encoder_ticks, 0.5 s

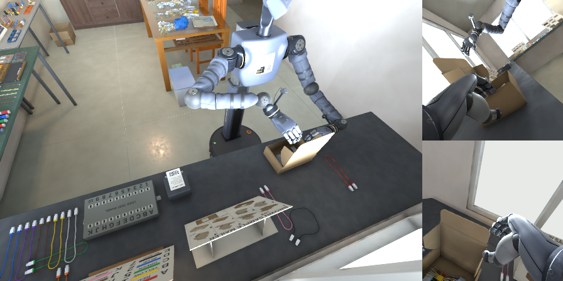R joints 81 55 -80 120 43 -49 79, 564 -107 318, 26 44 -86, 94 8 33, 47, tips 15 16 124, 21 78 125, 4 77 125, -12 78 122, -28 79 109. L joints 26 28 -19 62 113 -86 -97, 509 163 70, 3 -68 -73, 0 73 -68, 39, tips 15 -20 125, 21 -73 125, 4 -75 125, -12 -75 122, -28 -77 109. Torso joints 728. Base. Camera 929 -693 1012, -55 25 -80, 39 92 2
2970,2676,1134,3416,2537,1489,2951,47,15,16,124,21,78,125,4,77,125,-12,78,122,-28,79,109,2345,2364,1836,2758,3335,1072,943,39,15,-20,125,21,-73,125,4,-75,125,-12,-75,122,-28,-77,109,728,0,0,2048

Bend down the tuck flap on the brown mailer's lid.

3068,2329,1079,3292,2410,1139,3032,32,15,23,123,21,72,125,4,72,125,-12,73,122,-28,75,109,2350,2356,1815,2732,3301,1086,942,25,15,-20,125,21,-68,124,4,-50,119,-12,-75,122,-28,-77,109,728,0,0,2048
